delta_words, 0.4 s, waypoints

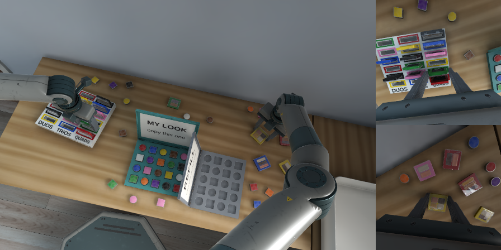R 388 965 364, 1 100 0, 69 0 -73, 57. L -318 917 361, 0 100 -1, 93 0 -37, 65. Camera 978, 7 93 37, 100 -7 0

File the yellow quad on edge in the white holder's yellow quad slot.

R left 4 up 45 near 2 tipaway 2 cw 5 tipleft 4 close 11 L right 7 up 46 tipnear 1 ccw 5 tipright 2
